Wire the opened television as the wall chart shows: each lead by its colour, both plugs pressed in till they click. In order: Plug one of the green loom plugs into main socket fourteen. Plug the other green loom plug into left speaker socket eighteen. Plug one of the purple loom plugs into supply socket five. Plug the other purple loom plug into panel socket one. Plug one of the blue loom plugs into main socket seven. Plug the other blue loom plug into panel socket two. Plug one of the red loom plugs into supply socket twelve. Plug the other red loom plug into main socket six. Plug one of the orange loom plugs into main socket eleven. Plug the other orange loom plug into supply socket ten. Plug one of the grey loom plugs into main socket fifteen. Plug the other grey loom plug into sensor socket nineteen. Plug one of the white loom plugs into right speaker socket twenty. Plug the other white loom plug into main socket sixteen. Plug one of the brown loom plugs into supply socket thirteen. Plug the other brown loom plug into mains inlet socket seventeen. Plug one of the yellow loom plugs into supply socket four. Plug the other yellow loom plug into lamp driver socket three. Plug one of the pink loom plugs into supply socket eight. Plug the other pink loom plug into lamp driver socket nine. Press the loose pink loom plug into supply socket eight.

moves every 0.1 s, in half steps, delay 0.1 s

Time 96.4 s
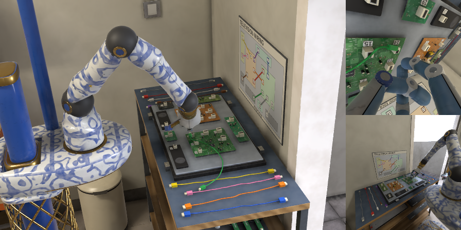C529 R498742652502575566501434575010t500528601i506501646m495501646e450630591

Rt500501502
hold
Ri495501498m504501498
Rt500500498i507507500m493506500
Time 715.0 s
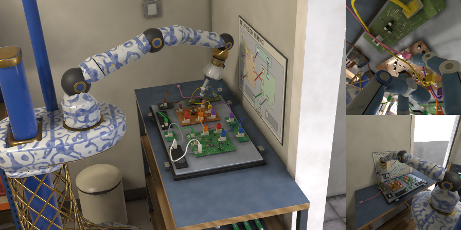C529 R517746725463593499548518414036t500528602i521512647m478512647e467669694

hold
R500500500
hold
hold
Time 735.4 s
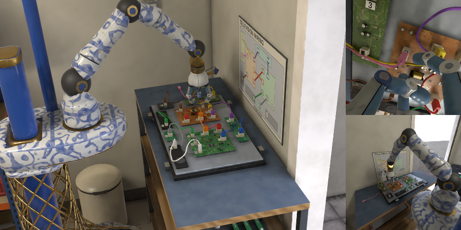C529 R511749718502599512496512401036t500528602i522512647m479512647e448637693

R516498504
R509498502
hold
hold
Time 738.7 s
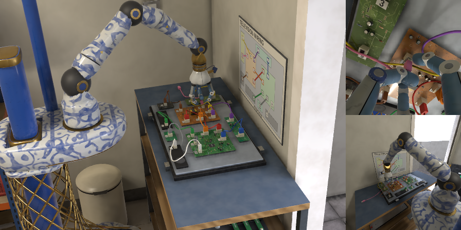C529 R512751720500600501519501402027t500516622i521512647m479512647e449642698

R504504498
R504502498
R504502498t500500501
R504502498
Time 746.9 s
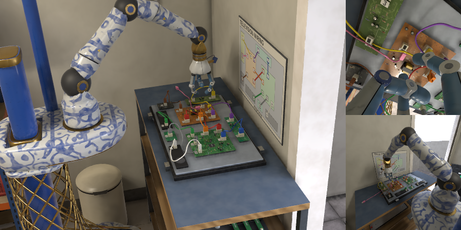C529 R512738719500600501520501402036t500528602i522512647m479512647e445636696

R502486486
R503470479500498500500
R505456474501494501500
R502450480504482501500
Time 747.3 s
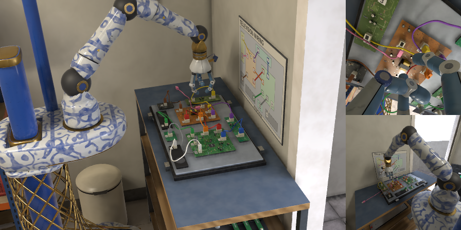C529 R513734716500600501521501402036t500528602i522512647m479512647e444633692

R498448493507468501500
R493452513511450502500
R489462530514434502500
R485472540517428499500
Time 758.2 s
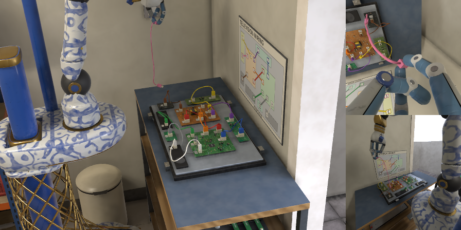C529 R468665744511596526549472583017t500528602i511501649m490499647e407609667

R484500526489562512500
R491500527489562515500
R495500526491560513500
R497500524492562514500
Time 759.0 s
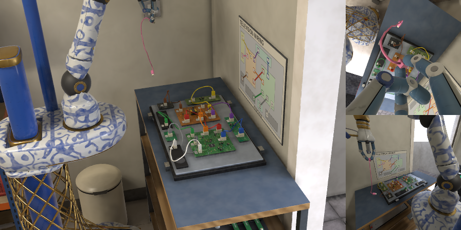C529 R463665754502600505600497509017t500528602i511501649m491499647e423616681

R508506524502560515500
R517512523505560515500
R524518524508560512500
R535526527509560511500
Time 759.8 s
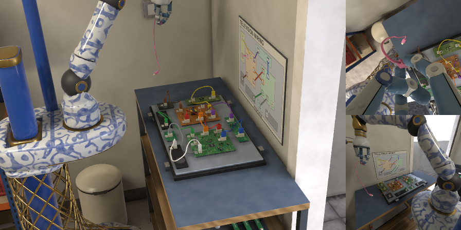C529 R473673766487598518565522427017t500528602i511501649m491499647e434625690

R552544532512544505500
R552542529512538505500
R546538526510532504500
R539532522507524501500
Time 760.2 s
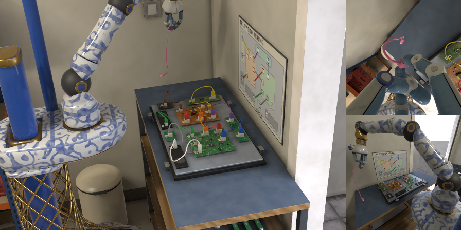C529 R486684775489595529533531411017t500528602i511501649m491499647e442632694

R530526517506520503500
R522518512504514501500
R514510508503508500500
R507504504503504500500
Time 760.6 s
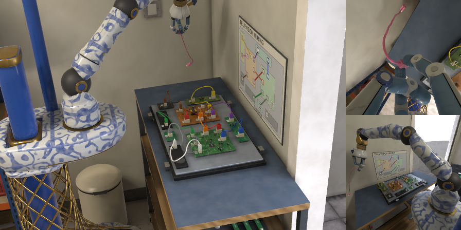C529 R492689778492594533520534408017t500528602i511501649m491499647e444635695

hold
hold
hold
hold
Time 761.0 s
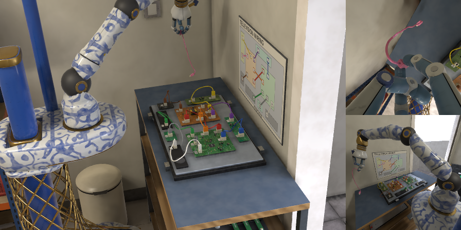C529 R493690779492593535519536408017t500528602i511501649m491499647e445636695

R501504493
R502510486
R505518474503502500500
R507526463
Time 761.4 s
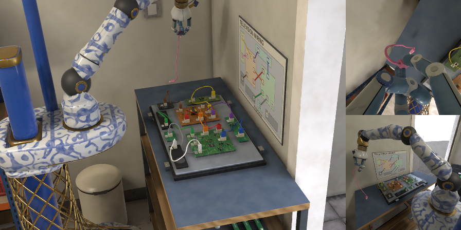C529 R494691777492593535519536409017t500528602i511501649m491499647e444633692

R509536443507500501500
R514542426511498502500
R517542407516500504500
R518546397520500505500
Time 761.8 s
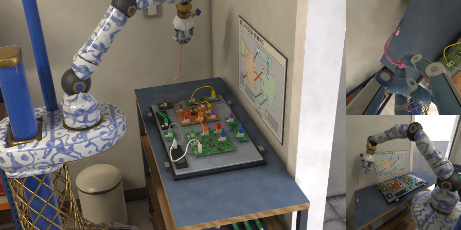C529 R496699766492591540518541411017t500528602i511501649m491499647e444629683

R521552392524500506500e514494407
R522560390527500506500
R521566394529500507500
R517574402527498506500
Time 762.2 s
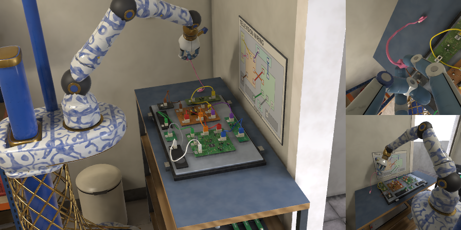C529 R500710743490582556516557419017t500528602i511501649m491499647e446627663

R516580414524498506500
R515584427520500505500
R510580442516500504500
R507572454509500502500e533556449
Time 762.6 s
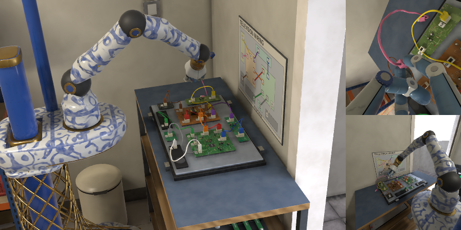C529 R504727724486570570514571431017t500528602i511501649m491499647e455637645

R506558467504500501500e525544466
R505542480e516530485
R502528489
R501514493
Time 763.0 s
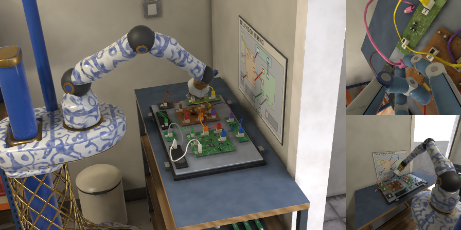C529 R506741716485566574513575435017t500528602i511501649m491499647e461648637

R500506497
hold
hold
hold
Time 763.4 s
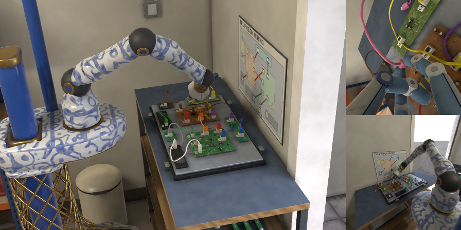C529 R506742715486566573513575435017t500528602i511501649m491499647e462648637

hold
hold
R500500500500496494500
R501500501499490486500
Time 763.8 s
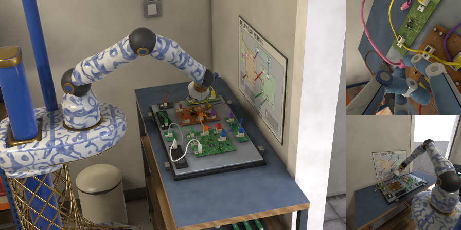C529 R506742715486566573513575435017t500528602i511501649m491499647e462648637

R500498503500484476500
R499498504499478466500
R500498503498470458500
R500498506497466453500
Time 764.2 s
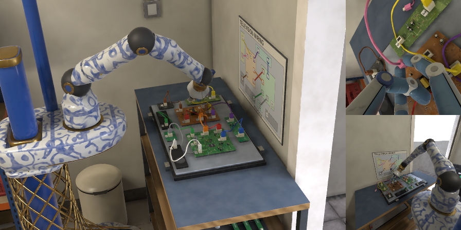C529 R506742716489569571534570437017t500528602i511501649m491499647e461647636

R500498506495464452500
R500498506495464452500
R500500506494464454500
R500500506494462454500
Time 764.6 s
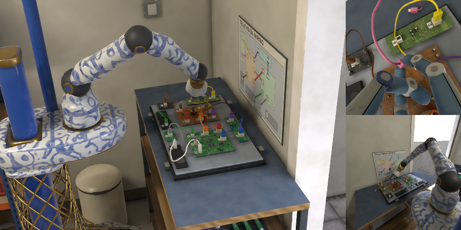C529 R506742717497574567571549450017t500528602i511501649m491499647e459645635

R500498506492462455500
R502498504490462455500
R500498506490462455500
R500498506490460455500
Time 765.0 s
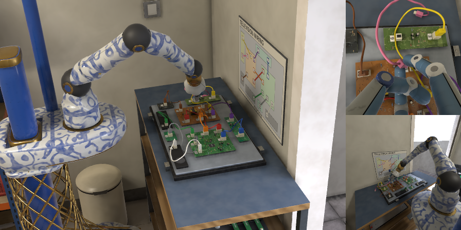C529 R507742718506578562596512476017t500528602i511501649m491499647e457642635

R500500506488460457500
R500500506487460458500
R500498506484460458500
R500498506483460460500
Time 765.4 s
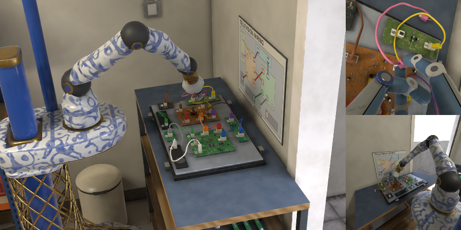C529 R507742719513580559598481504017t500528602i511501649m491499647e456641636

R499500504483460460500
R500500506483460460500
R500500506480458460500
R500498506478458461500
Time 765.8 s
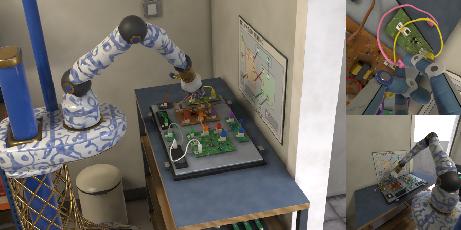C529 R507742720522582554581455536017t500528602i511501649m491499647e454637640

R499498504477460463500
R500498506477460463500
R500500506476458464500
R500500506474460466500
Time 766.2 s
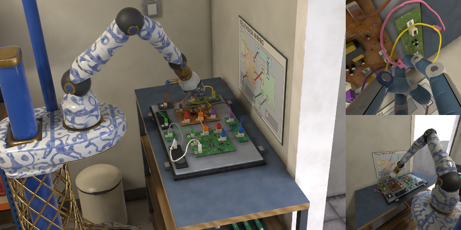C529 R507742721530582548549443567017t500528602i511501649m491499647e451632648

R500498506473460464500
R500498506472460466500
R500500506470460467500
R500500506470460467500
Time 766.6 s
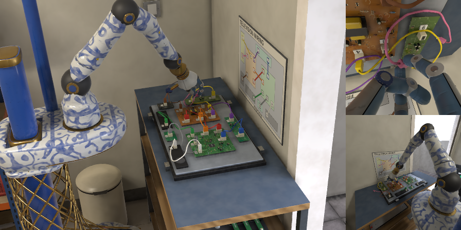C529 R508743723539582542504453588017t500528602i511501649m491499647e445626666

R500498506469460469500
R502498504466460469500
R502498504466460469500
R500498506466460469500
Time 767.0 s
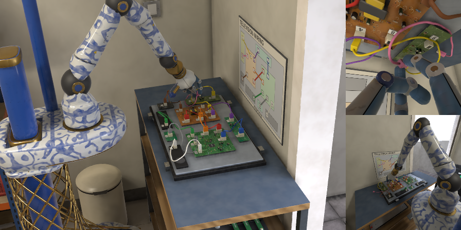C529 R508743724545581537470475592017t500528602i511501649m491499647e439624679

R500500506465462470500
R500500506462462471500
R502500504461462472500
R502502504461462472500
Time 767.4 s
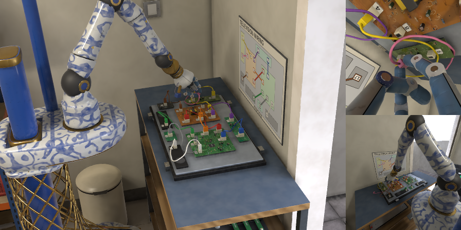C529 R508743725553579531441508580017t500528602i511502649m491499647e431625695

R502502504459464473500
R500502506459464473500
R500502506458464475500
R502500507458464475500
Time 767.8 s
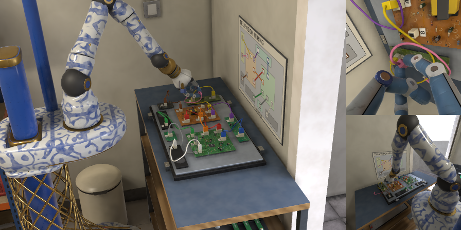C529 R508743725562575524425546548017t500528602i511502649m491499647e419632713

R500500506457466476500
R500502506458466478500
R502502504459470479500
R502502504465474482500
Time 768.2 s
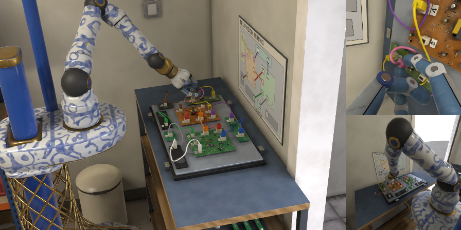C529 R509743726568571519426567513017t500528602i511502649m491499647e411640723

R500500503475482488500
R500500500484490494500
R500500500493496496500
hold
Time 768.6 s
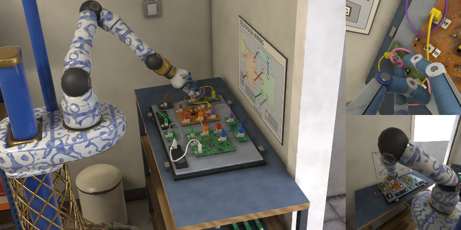C529 R509743727572568515433573488017t500528602i511502649m491499647e404647730

hold
hold
hold
R504504496494498500500
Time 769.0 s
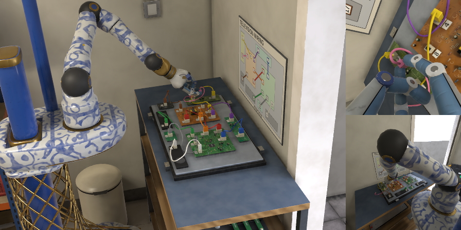C529 R509743727572567515434574487017t500528602i511502649m491499647e403648731

R508506491486498501500
R514510488477496501500
R515514487472494501500
R514518485475496501500
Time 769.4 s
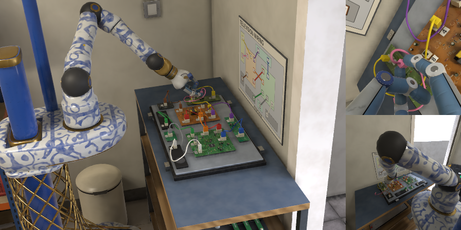C529 R511745725572569510434572479017t500528602i511502649m491499647e405649731

R509520487483498501500
R505518491
R501514493
hold
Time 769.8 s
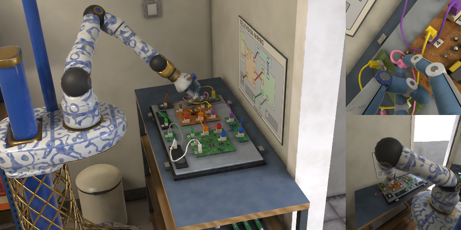C529 R513749722571570502434568468017t500528602i511502649m491499647e407653733

hold
hold
R500496500
R500492500
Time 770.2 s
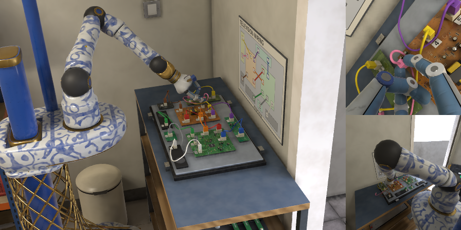C529 R513750722571570502434568468017t500528602i511502649m491499647e407654734

R500484500
R501478499
R501474496
R502470491
